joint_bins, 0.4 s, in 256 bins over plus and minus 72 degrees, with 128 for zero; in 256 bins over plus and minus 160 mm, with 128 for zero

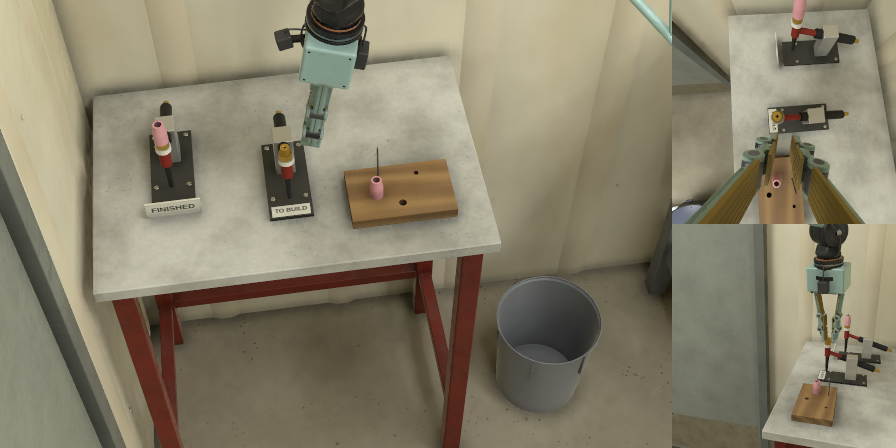R joints -46 52 82 9 37 142, 673 715 194, 4 18 -98, 98 -21 0, 22. Torso joints 294. Camera -610 799 1593, 61 -5 -79, -13 -99 -3

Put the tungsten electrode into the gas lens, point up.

136 123 148 168 106 82 28 128
